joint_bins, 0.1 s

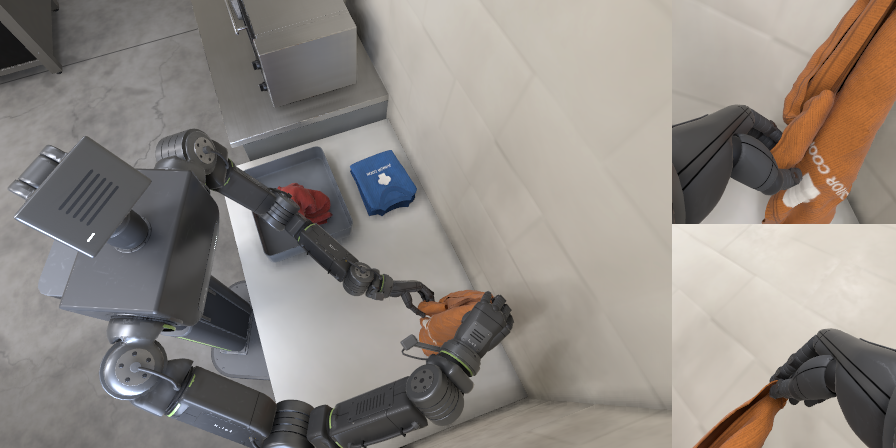R joints 57 21 -26 79 83 -45 -34, 683 -59 523, 47 61 -64, 39 51 77, 0, tips 12 34 106, 18 43 106, 2 41 106, -11 38 102, -23 40 92. L joints 24 5 -44 76 -41 -34 136, 628 -24 203, 61 -68 -41, -76 -64 -8, 17, tips 13 -25 104, 18 -54 105, 3 -55 105, -11 -55 102, -24 -56 92. Torso joints 898. Base. Camera 450 -215 1208, -7 39 -92, 100 6 -5

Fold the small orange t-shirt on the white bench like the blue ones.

128 128 128 128 128 128 128 0 128 128 128 128 128 128 128 128 128 128 128 128 128 128 128 128 128 128 128 128 128 128 55 128 128 128 128 128 128 128 128 128 128 128 128 128 128 128 128 128 128 128
